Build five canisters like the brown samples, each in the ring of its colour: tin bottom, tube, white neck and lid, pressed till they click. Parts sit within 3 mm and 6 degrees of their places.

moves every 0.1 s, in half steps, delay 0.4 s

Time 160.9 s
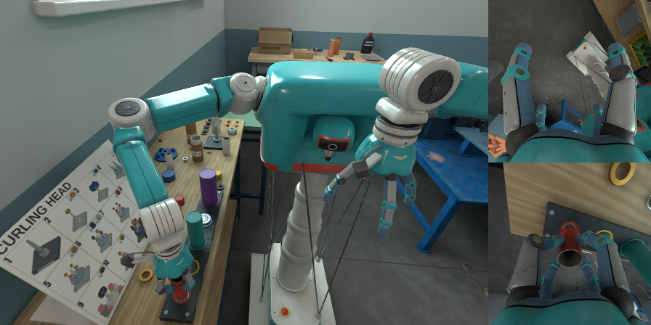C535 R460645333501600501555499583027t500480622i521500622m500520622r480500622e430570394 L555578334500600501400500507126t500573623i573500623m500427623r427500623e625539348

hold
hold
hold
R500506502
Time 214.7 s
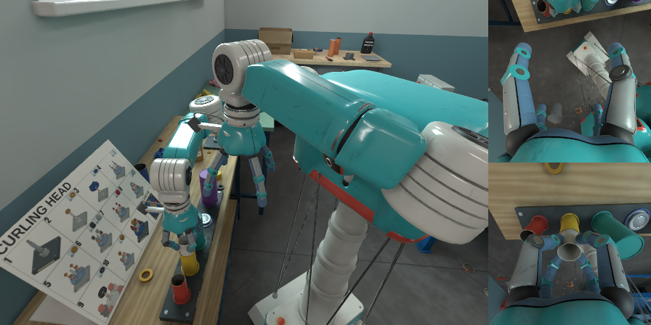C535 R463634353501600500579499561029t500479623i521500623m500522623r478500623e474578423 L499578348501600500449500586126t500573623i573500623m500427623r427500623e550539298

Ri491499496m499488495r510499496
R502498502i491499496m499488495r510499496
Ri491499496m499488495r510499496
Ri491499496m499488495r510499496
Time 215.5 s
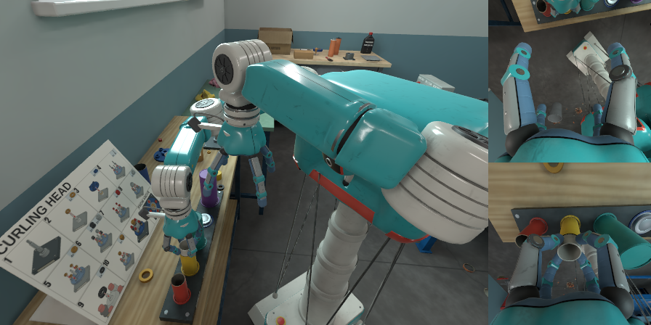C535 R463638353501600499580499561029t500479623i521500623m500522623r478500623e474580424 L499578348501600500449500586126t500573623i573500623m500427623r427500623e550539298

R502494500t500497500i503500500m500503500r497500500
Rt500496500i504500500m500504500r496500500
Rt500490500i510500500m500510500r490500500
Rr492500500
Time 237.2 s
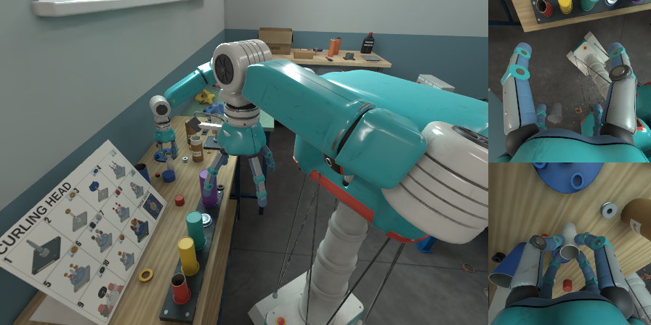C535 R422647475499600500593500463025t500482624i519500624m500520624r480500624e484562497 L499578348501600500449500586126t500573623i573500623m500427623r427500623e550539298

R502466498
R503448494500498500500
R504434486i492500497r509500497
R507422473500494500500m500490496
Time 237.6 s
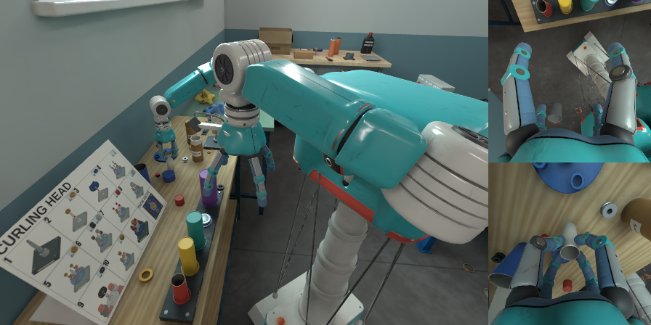C535 R422647475499600500593500463024t500482624i519500623m500520624r481500623e484562497 L499578348501600500449500586126t500573623i573500623m500427623r427500623e550539298

R511420457500490500500
R516426440500488500500r510500496
R521438426502486498500t500508497m500489496
R523454416502482498500
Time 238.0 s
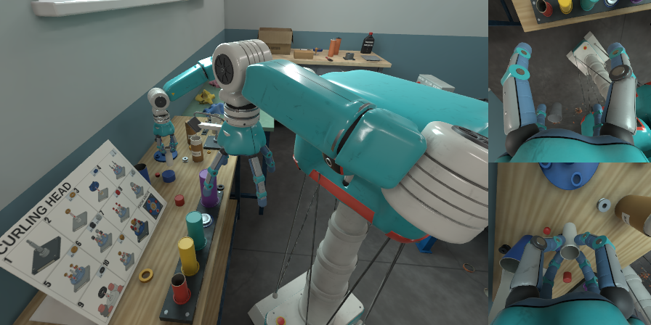C535 R422637473500600500593500464024t500482624i519500623m500520624r481500623e485557498 L499578348501600500449500586126t500573623i573500623m500427623r427500623e550539298

R524466410500482500500i491500496
R524478408500482500500t500508496m500489495r511500495
R526486407500480500500e475498461
R526492405500480500500m500488495e474498454
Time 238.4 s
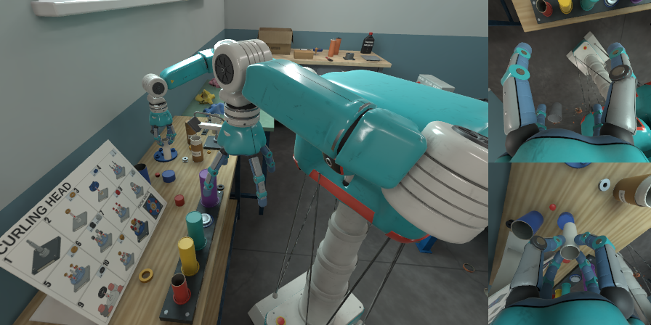C535 R425622461500600500596500472024t500482624i519500623m500520624r481500624e485552497 L499578348501600500449500586126t500573623i573500623m500427623r427500623e550539298

R524494404498482500500i490500496
R524498404500482500500
R524498406500480500500
R526496407500480500500
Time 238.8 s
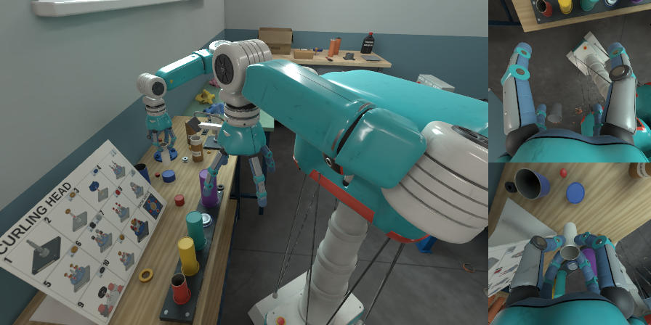C535 R429617443500600501599500484024t500483624i518500623m500520624r481500623e481552490 L499578348501600500449500586126t500573623i573500623m500427623r427500623e550539298

R526496409500482500500
R523498416500484500500
R520498426500486500500
R515496443498488500500
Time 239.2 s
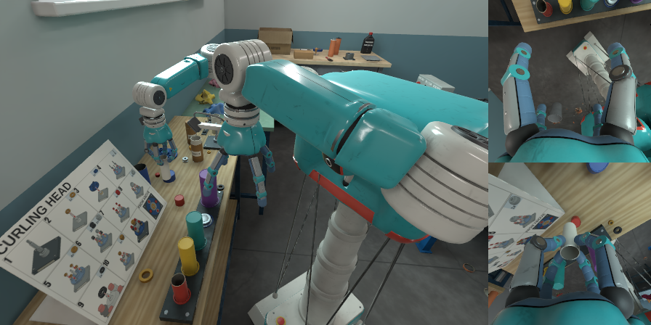C535 R435617420500600501600500500024t500483623i518500623m500520624r481500623e474553478 L499578348501600500449500586126t500573623i573500623m500427623r427500623e550539298

R511496463498492500500
R506496483
hold
hold
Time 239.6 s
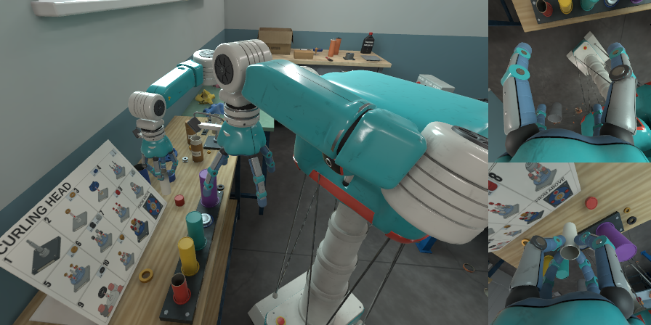C535 R439617401500600501599500512024t500483623i518500623m500520624r481500623e470555465 L499578348501600500449500586126t500573623i573500623m500427623r427500623e550539298

hold
hold
B501500501
B507500511
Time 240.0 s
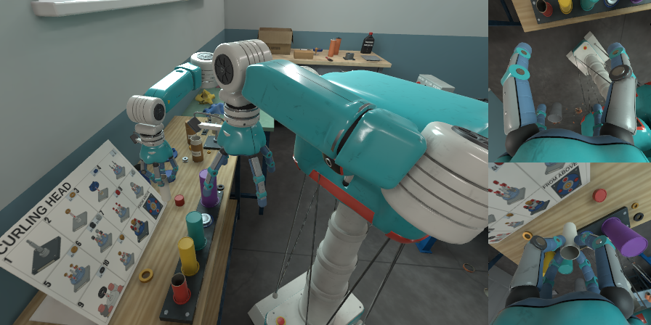C535 R440617396500600500599500516024t500483623i518500623m500520624r481500623e469555461 L499578348501600500449500586126t500573623i573500623m500427623r427500623e550539298

B518500528
R499500496502498500500 L499500496 B527501545
B530502553
R499498494 L499498494 B527502548
B519504524
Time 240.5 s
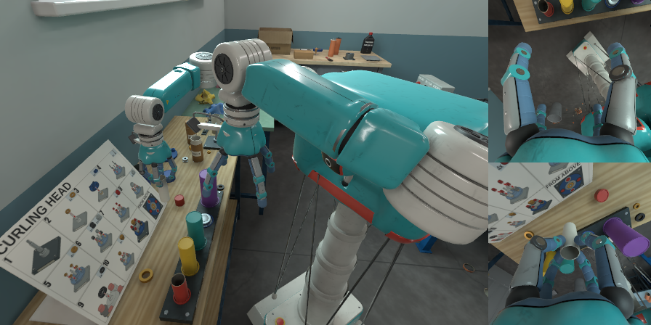C535 R439617393500600500598500517024t500483623i518500623m500520624r481500623e468555460 L498577346500600500448500585126t500573623i573500623m500427623r427500623e550539297

R505496509 L505494509 B507506503
B496507508
L507494511 B488506532
R504494499 L506496499 B483505555
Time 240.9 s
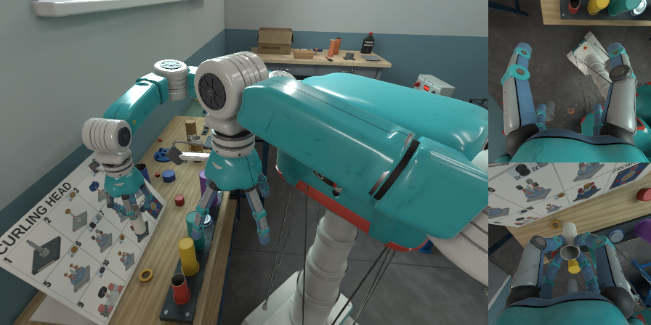C535 R430617364500600501595500532024t500483623i518500623m500520624r481500623e449555434 L496578326501600501436500577126t500573623i573500623m500427623r427500623e555539286

B481505567
R501498496 B484507562
B491508547
hold
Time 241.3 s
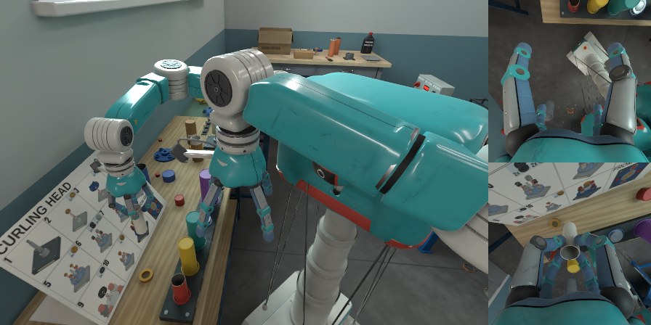C535 R432617363500600501594500535024t500483623i518500623m500520624r481500623e448555433 L499578327501600500434500575126t500573623i573500623m500427623r427500623e556539287

R498500498
R497498506 L498498504
hold
hold
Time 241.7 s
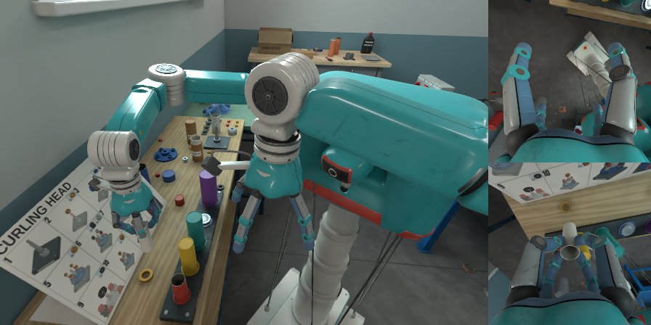C535 R439617350500600500589500545024t500483623i518500623m500520624r481500623e447555420 L510577322500600500426500567126t500573623i573500623m500427623r427500623e573539289

hold
hold
hold
hold
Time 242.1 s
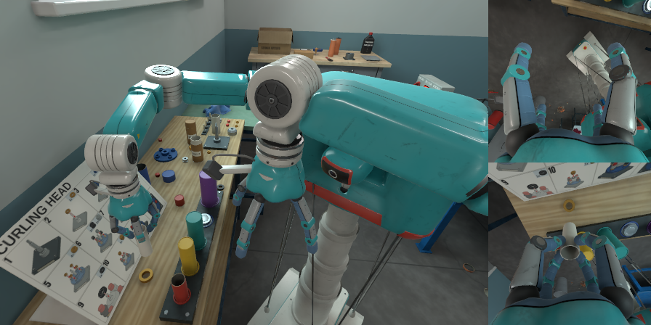C535 R440617347500600501588500547024t500483623i518500623m500520624r481500623e447555418 L510578320501600501425500566126t500573623i573500623m500427623r427500623e575539289

R504494502 B500500500
R506488497500498500500
R513480492500496500500
R532478484500494500500
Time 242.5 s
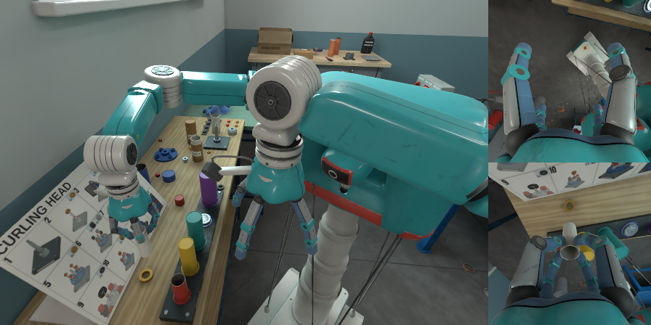C535 R439617347500600501588500547024t500483623i518500623m500520624r481500623e447555418 L510578320501600501425500566126t500573623i573500623m500427623r427500623e575539289

R551480476500490500500
R563488466500486500500
R570496460498484500500
R565504464498486500500
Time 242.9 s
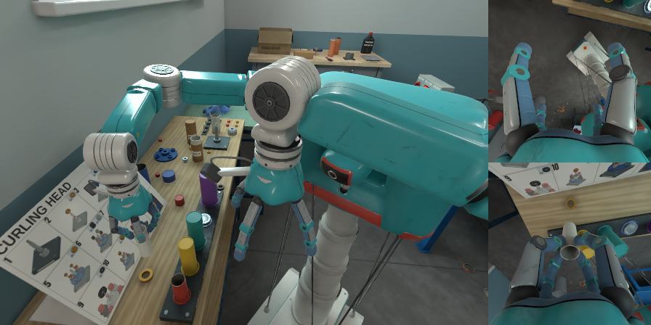C535 R441615345500600501587500549024t500483623i518500623m500520624r481500623e447555417 L510578319501600501425500566126t500573623i573500623m500427623r427500623e575539289

R554508473500488500500
R539512481500492500500
R524516489
R511516495498498500500
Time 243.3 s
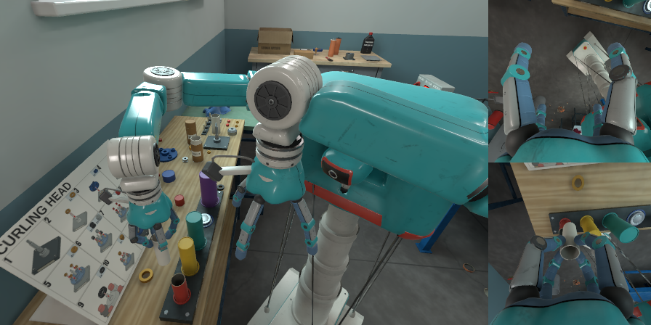C535 R455613337500600500582500558024t500483623i518500623m500520624r481500623e448554410 L510578320501600501425500566126t500573623i573500623m500427623r427500623e575539289

R504512501
hold
R500500502
hold
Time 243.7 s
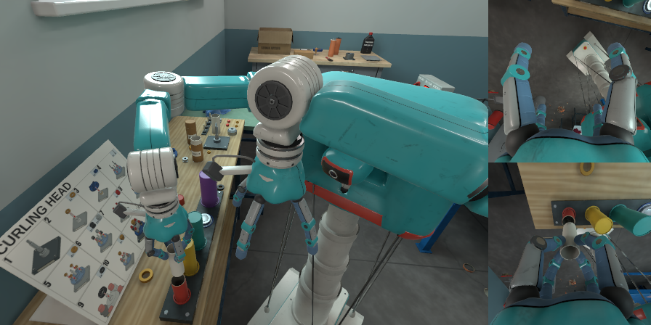C535 R462617333500600500579500562024t500483623i518500623m500520624r481500623e450556404 L510578320501600501425500566126t500573623i573500623m500427623r427500623e575539289

hold
R502498502
hold
hold
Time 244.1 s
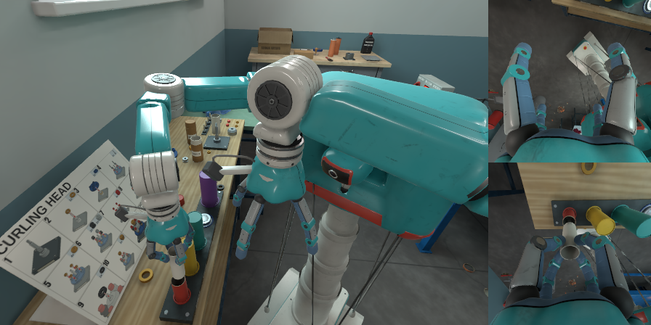C535 R462618333500600499578500562024t500483623i518500623m500520624r481500623e450557404 L510578320501600501425500566126t500573623i573500623m500427623r427500623e575539289

hold
R496504499502500500500
R494512499
R496516499
R498516500
R500514500500500500500
R502512502m499488495
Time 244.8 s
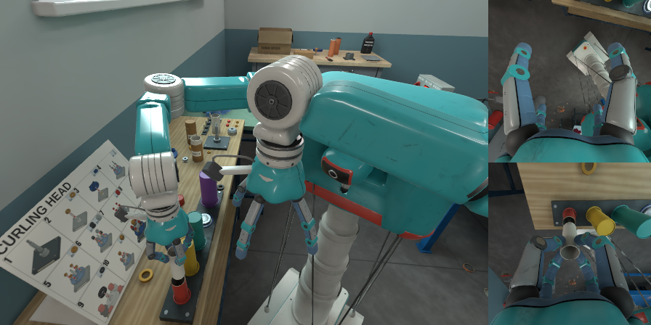C535 R462619333500600500579500562024t500483623i518500623m500520624r481500623e450557404 L510578320501600501425500566126t500573623i573500623m500427623r427500623e575539289

R502510502
R502508502
R500506502
R500504502
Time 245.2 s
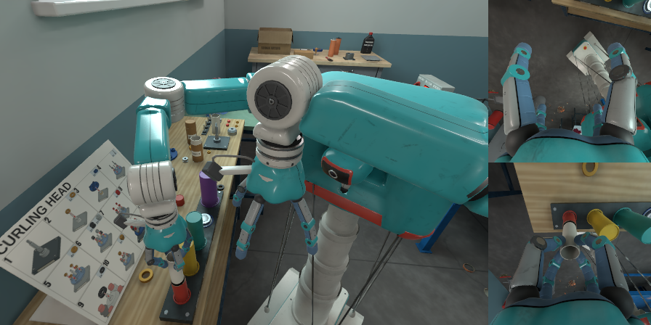C535 R461623333500600501579499562024t500483623i518500623m500520624r481500623e450559403 L510578320501600501425500566126t500573623i573500623m500427623r427500623e575539289

R502502500
R502500500
Rm499488495
Rm499488495
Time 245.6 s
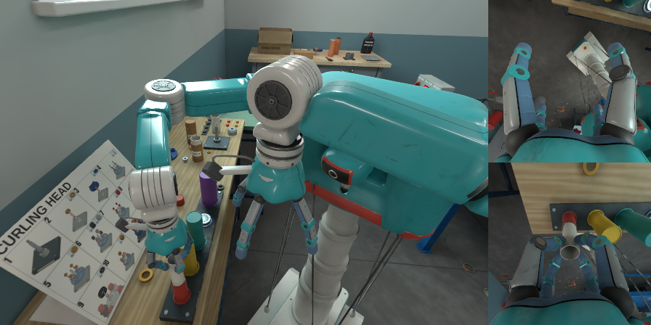C535 R461625333500600501579499562023t500483623i518500623m500520624r481500623e450561403 L510578320501600501425500566126t500573623i573500623m500427623r427500623e575539289

Rm499488495
Rm499488495
R502500502m499488495
R502512502m499488495
R500524502m499488495r511501496
R500534500m499488495r511501496
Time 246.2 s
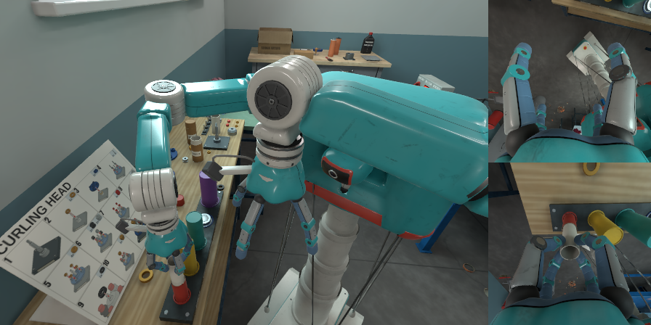C535 R461626333500600501579499562023t500483623i518500623m500520624r481500623e450561403 L510578320501600501425500566126t500573623i573500623m500427623r427500623e575539289

R502538500m499488495
R502536502i490501495m499488494r511501495
R500528502m499488495r511501495
R500520502i490501496m499488495r511501495
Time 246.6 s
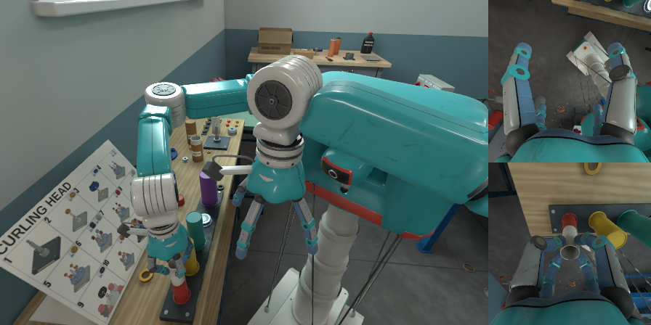C535 R461629333500600501579499562023t500483623i518500623m500520624r481500623e450563403 L510578320501600501425500566126t500573623i573500623m500427623r427500623e575539289

R502512500i490501496m499488495r511501495
R502508500i490501496m499488495r511501495
R502504502i490501495m499488495r511501495
Ri490501495m499488495r511501495
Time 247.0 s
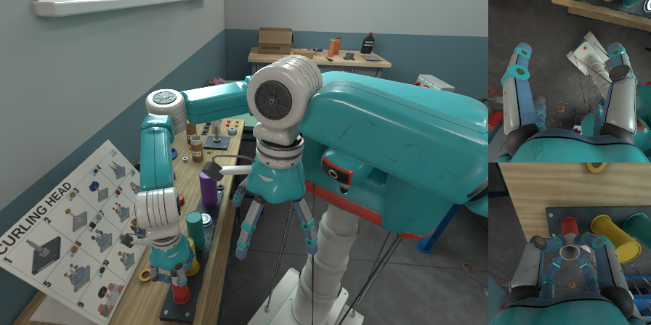C535 R460638333501600501579499562023t500483623i518500623m500519623r481500624e451567402 L510578320501600501425500566126t500573623i573500623m500427623r427500623e575539289

Rm499488495r511501495
Ri490501496m499488495r511501495
Ri490501496m499488495r511501495
Rt500506497i492501497m499491496r508501496
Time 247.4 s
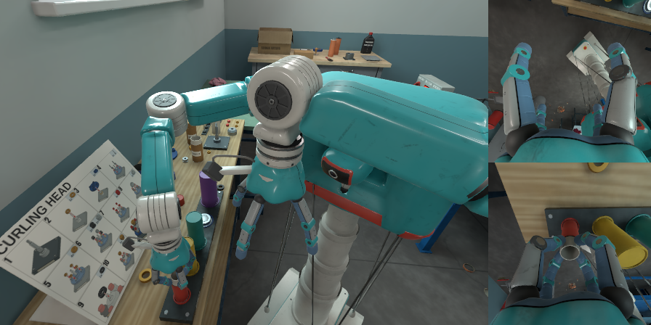C535 R461640333500600501579499562023t500483623i518500623m500519623r481500623e451568402 L510578320501600501425500566126t500573623i573500623m500427623r427500623e575539289

Rt500502499i497500499m500497499r503500499
R500498502t500499500i501500500m500501500r499500500
R500496502t500498500i502500500m500502500r498500500
Rt500497500i503500500m500503500r497500500
R502494500t500496500i504500500m500504500r496500500
Rt500489500i511500500m500510500r490500500
R502496502i509500500m500508500r492500500
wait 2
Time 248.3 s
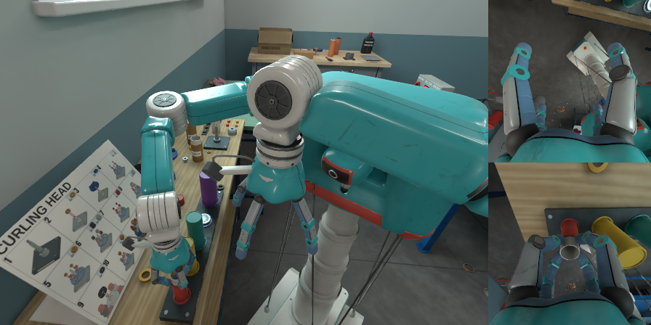C535 R460640333500600501579499562028t500480624i520500623m500522624r479500623e451568402 L510578320501600501425500566126t500573623i573500623m500427623r427500623e575539289

R502492500
R502484500
R502470502
R499458506
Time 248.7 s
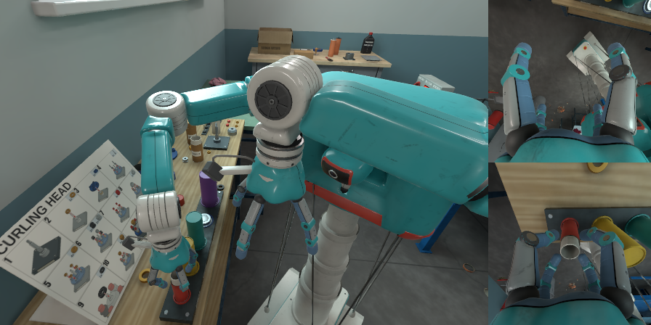C535 R460640333500600501578499562047t500470624i530500623m500530624r470500624e451568402 L510578320501600501425500566126t500573623i573500623m500427623r427500623e575539289

R495448522500508502500
R492444543500516502500
R487454569500526500500
R483468587500534500500
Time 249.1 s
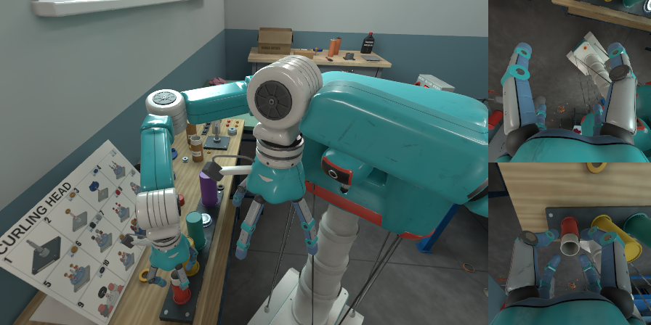C535 R461637333500600501578499562048t500469624i531500623m500531624r470500624e451567402 L510578320501600501425500566126t500573623i573500623m500427623r427500623e575539289

R480482594500536500500e485472587
R480488594500536500500
R482492594500536498500
R482494594500538498500
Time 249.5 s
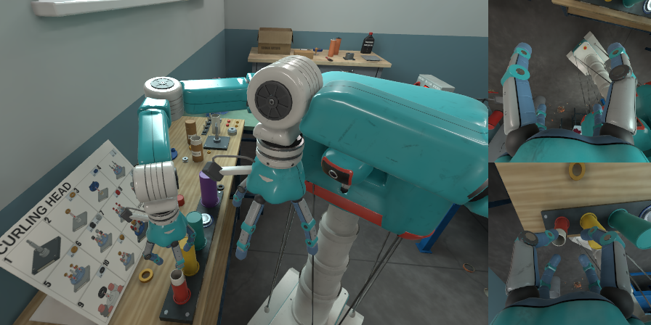C535 R459626342500600500585500553048t500469624i531500623m500531624r470500624e448560411 L510578320501600501425500566126t500573623i573500623m500427623r427500623e575539289

R480496594502538500500
R480496594502536500500
R480498594500536500500
R480500594500536500500
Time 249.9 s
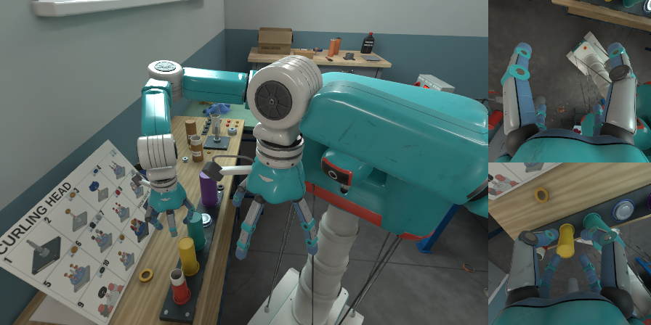C535 R454624362500600500596500528048t500469624i531500623m500531624r470500624e445555432 L510578320501600501425500566126t500573623i573500623m500427623r427500623e575539290

R480504594500536500500
R480508594500536500500
R480516592500536500500
R480528592500536500500
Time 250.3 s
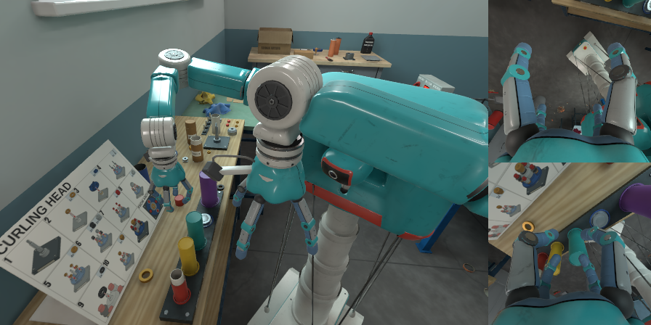C535 R450623382500600500600500500048t500469624i531500623m500531624r470500624e448551452 L510578320501600501425500566126t500573623i573500623m500427623r427500623e575539290

R481546588500534500500
R482560580500532500500
R486568561500524500500
R491566537500514500500
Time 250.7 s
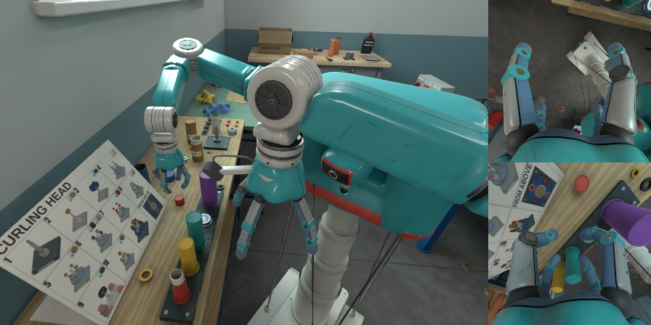C535 R446625400500600500597500476048t500469624i531500623m500531624r470500624e457547469 L510578320501600501425500566126t500573623i573500623m500427623r427500623e575539290

R496556518500506502500
R499542508
R501526504
R502514502
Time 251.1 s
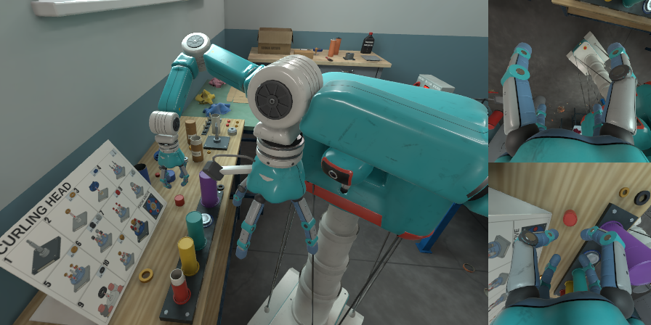C535 R443636418500600500588500453048t500469624i531500623m500531624r470500624e462546477 L510578320501600501425500566126t500573623i573500623m500427623r427500623e575539290

R500506500500500500500
R500502500
R502500500
hold
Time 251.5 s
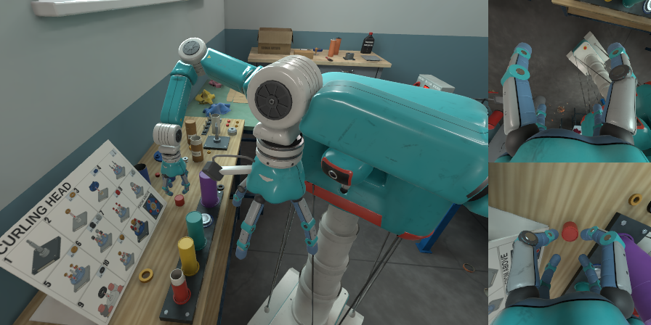C535 R442648422499600500586501449048t500469624i531500623m500531624r470500624e460549475 L510578320501600501425500566126t500573623i573500623m500427623r427500623e575539290

hold
hold
R502510500t500501500i499500500m500499500r501500500
R502524500
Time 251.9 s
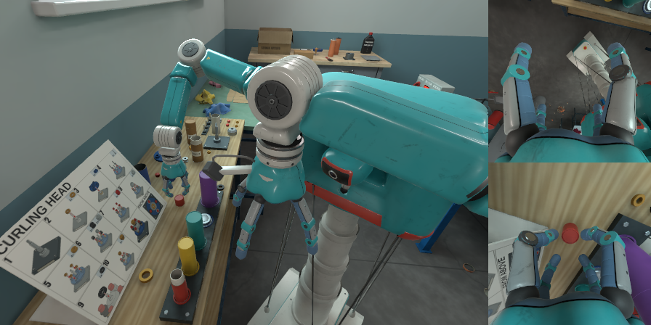C535 R442649422499600500586501449048t500469624i531500623m500531624r470500624e459550475 L510578320501600501425500566126t500573623i573500623m500427623r427500623e575539290

R502534502
R502538502e484516480
R502532502e486514480
R500522500e491514489
R502514500
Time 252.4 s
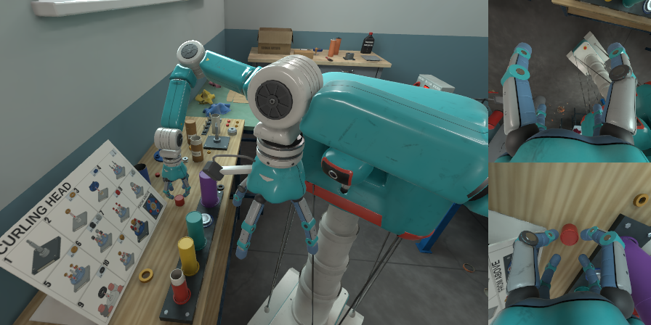C535 R442651422499600500586500449048t500469624i530500623m500531624r470500624e458551474 L511578320501600501425500566126t500573623i573500623m500427623r427500623e575539290

R500508500
hold
hold
hold
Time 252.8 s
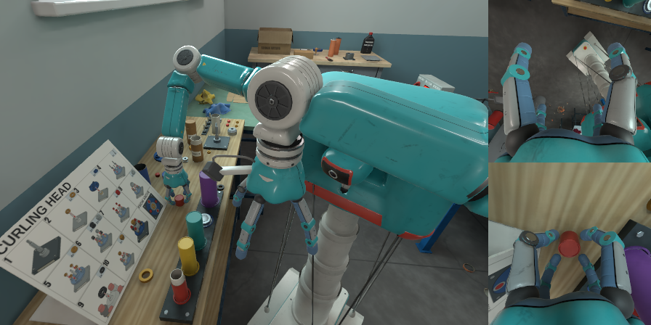C535 R442660422500600500586500449047t500470624i530500623m500530624r470500623e456554471 L510578320501600501425500566126t500573623i573500623m500427623r427500623e575539289

Rt500510500i492500500m500491500r509500500
Rt500513500i488500500m500487500r513500500
Rt500512499i488500500m500488499
Ri495500500m500493499
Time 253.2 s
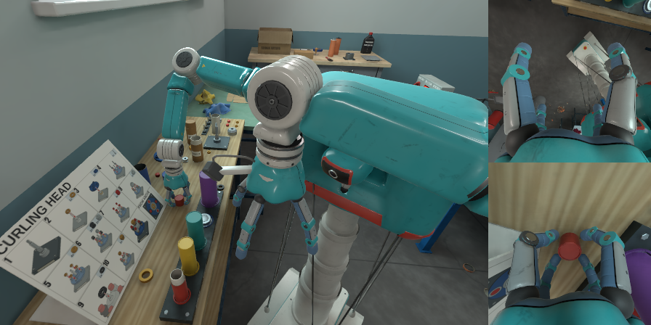C535 R442661422499600500586500449047t500470624i530500623m500530624r470500623e455555470 L510578320501600501425500566126t500573623i573500623m500427623r427500623e575539289

Rt500505498i495500498m500492497r507500497
Rt500511495i487500493m500484492r515500492
Rt500516492i479500489m500477488r522500488
Rt500517491i478500488m500476487r523500487
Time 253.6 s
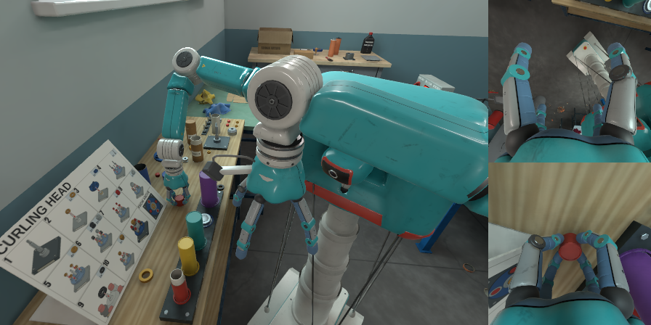C535 R442661422499600500586501449030t500479624i522500624m500523625r478500624e455555470 L510578320501600501425500566126t500573623i573500623m500427623r427500623e575539289

Ri479500489m500477488r522500488
Rt500516492
hold
hold
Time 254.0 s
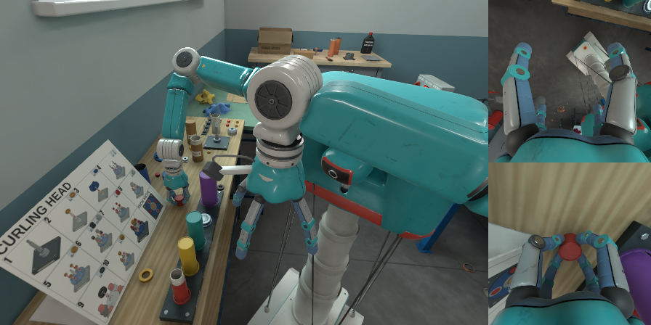C535 R442661422499600500586500449027t500480624i521500623m500521623r480500623e455555470 L510578320501600501425500566126t500573623i573500623m500427623r427500623e575539289

R502482500
R502464500
R502444496
R505430493500498500500
R506414481500494500500
R508404469500490500500
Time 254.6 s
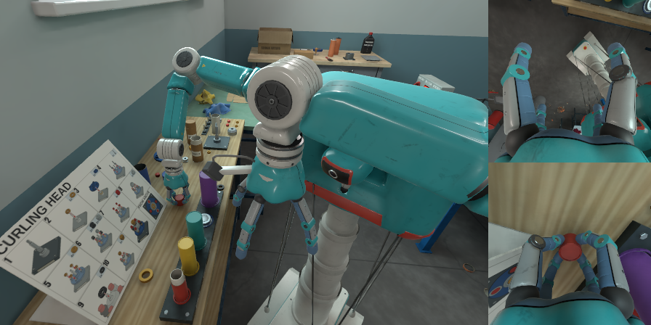C535 R442660422500600500586500449027t500481623i521500623m500521623r480500623e456555471 L510578320501600501425500566126t500573623i573500623m500427623r427500623e575539289

R512408453500486500500
R516418440502482498500
R520432424502476498500
R521446414500474500500
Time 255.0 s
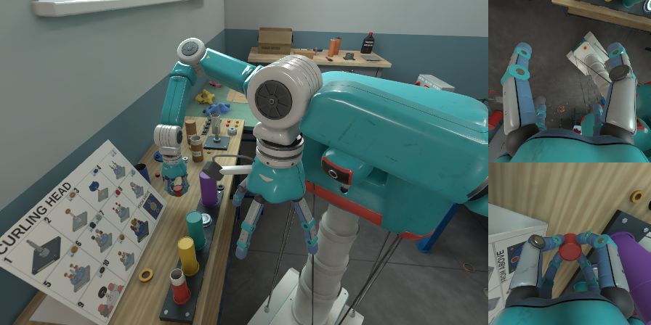C535 R443646420499600500587501451027t500481623i521500623m500521623r480500623e459548475 L510578320501600501425500566126t500573623i573500623m500427623r427500623e575539289

R522462406500472500500
R525474402500472500500e460516418
R525486400500470500500e463516409
R525492398500470500500e468520403
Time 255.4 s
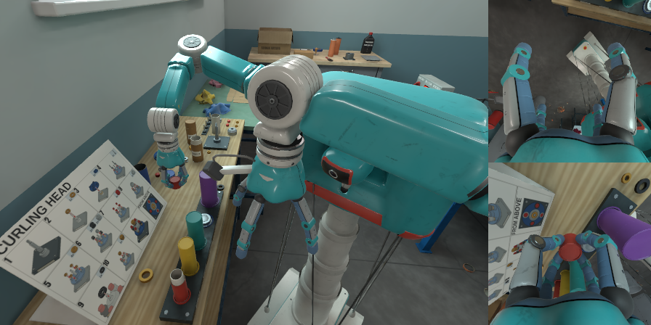C535 R446628407500600501593501463027t500481623i521500623m500521623r480500623e458546471 L510578320501600501425500566126t500573623i573500623m500427623r427500623e575539289

R525496398498470500500e476520400
R525496400498470500500e484518401
R527498401500470500500
R527498399500470500500
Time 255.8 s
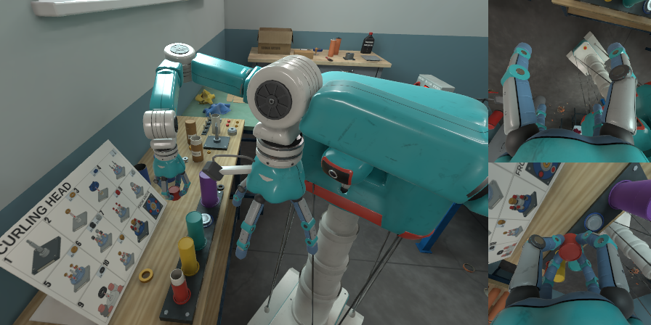C535 R450622385500600501599501484027t500481623i521500623m500521623r480500623e449550454 L510578320501600501425500566126t500573623i573500623m500427623r427500623e575539289

R525502400500470500500
R525502402498472500500
R523504412498474500500
R519506428498478502500
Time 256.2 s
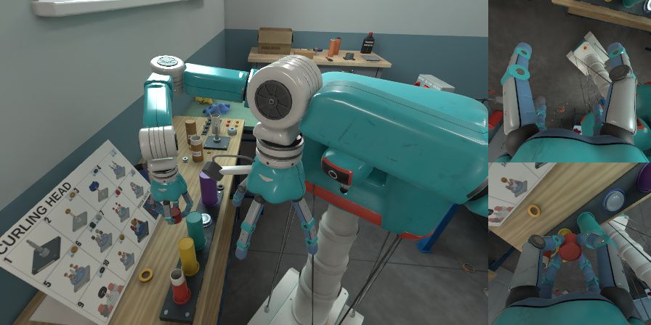C535 R455622366500600501600500504027t500481623i521500623m500521623r480500623e445554432 L510578320501600501425500566126t500573623i573500623m500427623r427500623e575539289

R515510447498484502500
R510512465500490500500
R504512482500494500500
R503510494
